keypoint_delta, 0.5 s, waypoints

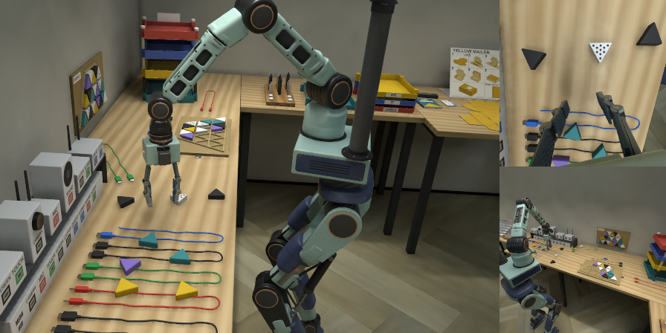R -209 708 1247, 1 100 1, 93 -1 36, 64. Base. Camera 788, 3 43 90, 100 -7 0

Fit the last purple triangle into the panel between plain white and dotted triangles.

R467506307502499488495500504 B500500500
